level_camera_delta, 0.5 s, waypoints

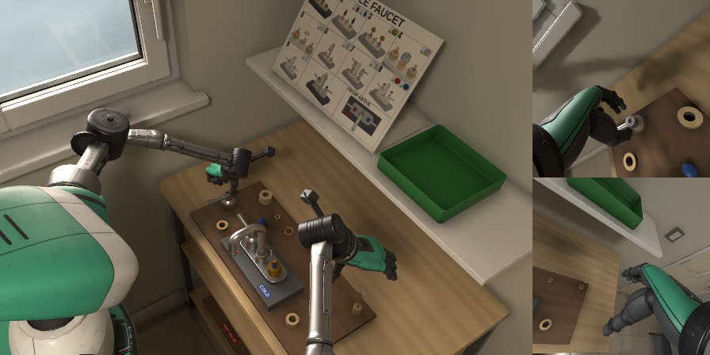R 200 909 597, 0 100 0, 95 0 31, 96, tips 15 -12 123, 21 106 124, 4 106 125, -13 107 122, -28 104 102. L -94 1135 1035, 0 100 1, 54 1 -84, 37, tips 15 -21 125, 24 -73 125, 7 -73 125, -10 -41 66, -22 -39 60. Base. Camera 1237, 1 73 69, 100 -2 0

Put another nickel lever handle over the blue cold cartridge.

R500500500 L500533499499500499501t500500500i500500500m500500500r500500500l500501500 B500500500
